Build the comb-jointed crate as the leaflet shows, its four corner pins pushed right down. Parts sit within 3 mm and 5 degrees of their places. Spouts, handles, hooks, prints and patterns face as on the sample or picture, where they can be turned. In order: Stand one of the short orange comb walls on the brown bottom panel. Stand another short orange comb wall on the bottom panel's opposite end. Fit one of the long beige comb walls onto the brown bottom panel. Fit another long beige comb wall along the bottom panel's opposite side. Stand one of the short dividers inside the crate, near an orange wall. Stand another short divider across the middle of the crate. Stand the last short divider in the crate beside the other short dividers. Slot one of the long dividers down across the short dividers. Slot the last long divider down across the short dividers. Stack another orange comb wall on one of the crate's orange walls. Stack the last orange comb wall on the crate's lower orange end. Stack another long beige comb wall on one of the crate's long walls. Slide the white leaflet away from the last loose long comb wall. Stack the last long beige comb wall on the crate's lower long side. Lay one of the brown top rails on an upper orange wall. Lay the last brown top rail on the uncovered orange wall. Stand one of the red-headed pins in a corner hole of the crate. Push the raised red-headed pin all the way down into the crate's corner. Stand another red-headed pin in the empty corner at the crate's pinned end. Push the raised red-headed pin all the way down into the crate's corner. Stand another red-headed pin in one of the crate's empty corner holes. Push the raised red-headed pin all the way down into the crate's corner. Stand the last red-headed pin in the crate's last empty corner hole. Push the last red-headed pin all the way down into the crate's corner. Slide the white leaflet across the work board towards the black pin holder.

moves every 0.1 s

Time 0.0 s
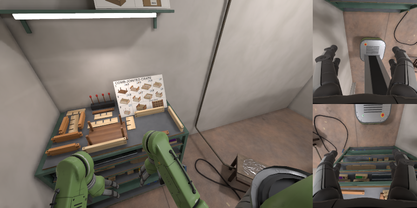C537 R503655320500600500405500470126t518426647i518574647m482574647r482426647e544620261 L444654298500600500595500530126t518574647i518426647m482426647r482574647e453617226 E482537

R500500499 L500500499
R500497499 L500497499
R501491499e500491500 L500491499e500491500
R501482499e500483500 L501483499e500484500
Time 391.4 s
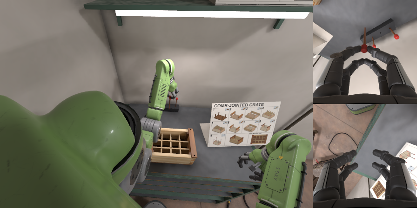C546 R613659300500600500456500590038t518473647i518527647m482526647r482474646e570610238 L530636406523593528423500564009t518511646i518486646m482494646r482504646e496619327 E550546

L519490444498505500500
L518490444498505500500
L518491445499505500500
L519491445499505501500
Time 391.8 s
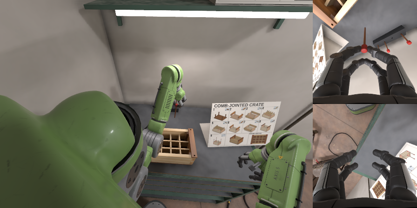C546 R613659300500600500456500590038t518473647i518527647m482526647r482474646e570610238 L538632384525593526428501569009t518511646i518486646m482494646r482504646e497622313 E550546

L519491444499505501500
L519492444499505500500
L518493445499505500500
L518494445499505500500
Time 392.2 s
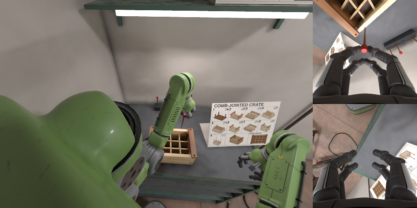C546 R613659300500600500456500590038t518473647i518527647m482526647r482474646e570610238 L546628361527593524432501574009t518511646i518486646m482494646r482504646e495621299 E550546

L518494444499506500500
L518495444499506500500
L518496445499505500500
L516499450499504500500
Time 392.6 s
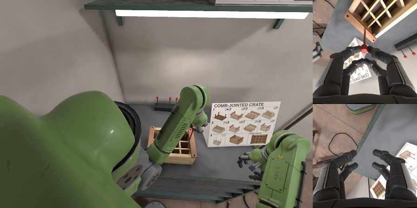C546 R613659300500600500456500590038t518473647i518527647m482526647r482474646e570610238 L553626338528593522438501578009t518511646i518486646m482494646r482504646e492619288 E550546

L514503457499504501500
Re501501501 L509508470499503501500e490496488
L505510484499502500500e492500492
L502507493e497503497
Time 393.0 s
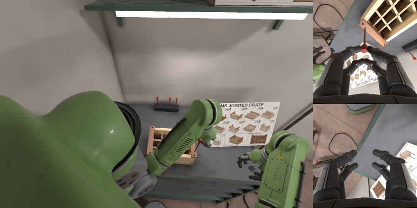C546 R614659301500600500456500590038t518473647i518527647m482526647r482474646e570611239 L558629325528594520441501581009t518511646i518486646m482494646r482504646e488619283 E550546

Le500503500
hold
hold
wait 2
L499500499
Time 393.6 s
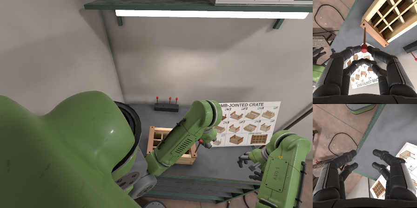C546 R614659300500600500456500590038t518473647i518527647m482526647r482474646e570611239 L558629325529594519441501581009t518511646i518486646m482494646r482504646e488619282 E550546

hold
hold
hold
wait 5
L498501496
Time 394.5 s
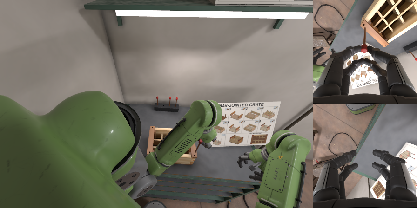C546 R614659300500600500456500590038t518473647i518527647m482526647r482474646e570611239 L558629325529594519441501581009t518511646i518486646m482494646r482504646e488619282 E550546

L498503493
L499503493
L499503495
L499503498
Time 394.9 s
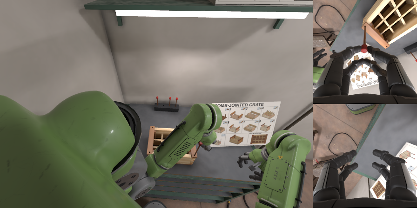C546 R614659300500600500456500590038t518473647i518527647m482526647r482474646e570611239 L558631323529594519441501581009t518511646i518486646m482494646r482504646e487620281 E550546

L499504499
L499504499
L499505499
L500505499e498501498
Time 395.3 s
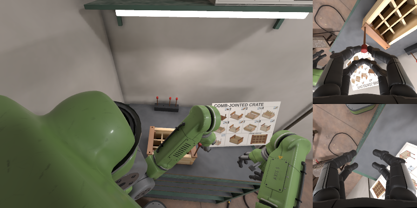C546 R614659300500600500456500590038t518473647i518527647m482526647r482474646e570611239 L558633323529594519441501581009t518511646i518486646m482494646r482504646e487622281 E550546

L500506499e497500498
L499508499e498503498
L499510499e498505499
L499510499
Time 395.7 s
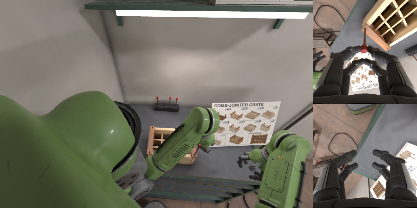C546 R614659301500600500456500590038t518473647i518527647m482526647r482474646e570611239 L558636323529594519441501581009t518511646i518486646m482494646r482504646e486622281 E550546

L499510499
L499509499
L499507499
hold
